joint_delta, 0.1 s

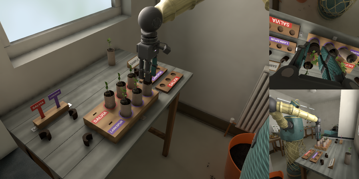R joints 122 41 60 118 108 72 65, 636 -125 1001, 0 0 -100, -6 100 0, 37. Torso joints 613. Camera 258 434 1451, 49 -61 -62, -78 -62 0

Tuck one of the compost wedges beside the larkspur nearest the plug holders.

R497500497501496496501499
